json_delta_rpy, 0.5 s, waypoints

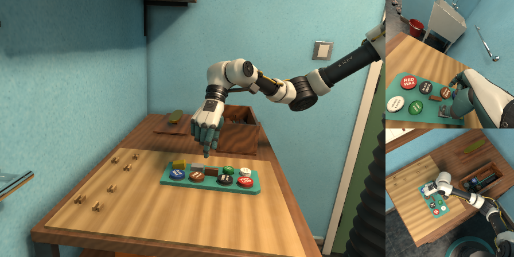R 495 -405 104, -1 0 -100, 83 55 0, 32, tips 15 15 124, 15 79 126, 7 43 74, -10 41 66, -22 39 60. Base. Camera 922 130 395, -53 -78 -32, -84 55 5

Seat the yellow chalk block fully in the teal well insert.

{"arm": {"position": {"x": 0.4, "y": 0.6, "z": 0.2}, "thumb": {"thumb_x": 0.3, "thumb_y": -0.3, "thumb_z": 0.0}, "index": {"index_x": 0.0, "index_y": 0.6, "index_z": 0.0}, "middle": {"middle_x": 0.0, "middle_y": 0.1, "middle_z": -0.3}, "ring": {"ring_x": 0.0, "ring_y": 0.1, "ring_z": 0.1}, "little": {"little_x": 0.2, "little_y": 0.0, "little_z": 0.0}}, "base": {"forward": 46.9, "left": -73.8, "turn_left": -4.0}}
